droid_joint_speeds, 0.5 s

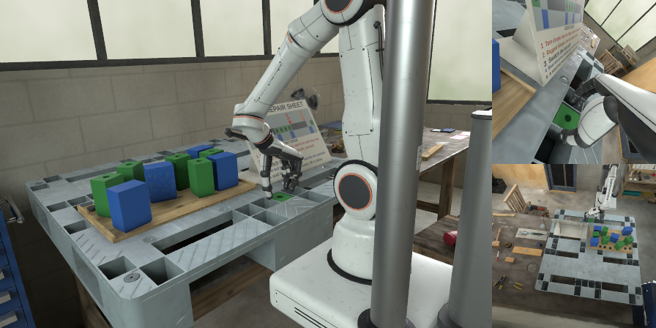R joints 2 2 131 -65 66 98, 459 -150 1006, -2 -1 -100, 2 -100 1, 73, tips 22 19 177, 34 113 178, 9 113 178, -14 58 88, -31 56 81. Torso joints 573. Base. Camera -249 589 1396, 73 -62 -28, -66 -75 -6

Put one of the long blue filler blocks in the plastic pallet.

[-0.34, -0.11, -0.26, 0.06, 0.49, -0.24, 0.18, 0.000, -0.042, 0.000, 0.000, 0.042, 0.000, 0.000, 0.042, 0.000, 0.000, -0.001, 0.010, 0.001, -0.002, 0.006, 0.000, 0.000, 0.000, 0.000]
